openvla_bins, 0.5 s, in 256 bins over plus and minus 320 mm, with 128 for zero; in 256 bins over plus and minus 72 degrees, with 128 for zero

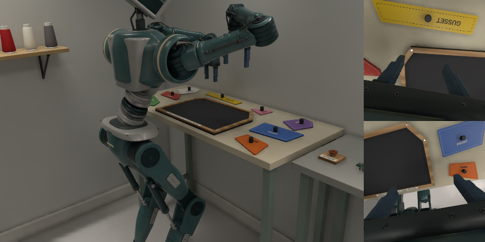R 231 -249 1483, 4 94 35, 61 25 -75, 110. L 159 -234 1888, 4 94 34, 47 28 -84, 75. Base. Camera 575, -4 -94 -35

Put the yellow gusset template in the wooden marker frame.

128 128 128 128 128 128 255 153 146 152 129 136 131 174 128 128 128
